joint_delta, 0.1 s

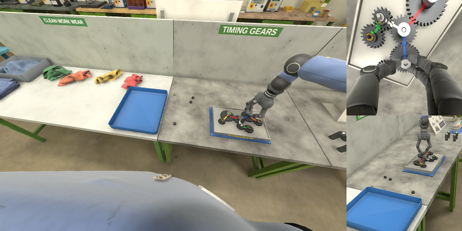R joints 93 48 -103 101 -77 -1 109, 762 -313 77, 2 1 -100, 82 57 2, 14, tips 0 -18 176, 15 18 177, -15 19 177. Torso joints 719. Base. Camera 125 19 716, 55 21 -81, 35 -93 -1

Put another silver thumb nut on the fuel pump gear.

R482500527499482487735487t500528486i500478490m500476489 B500500500
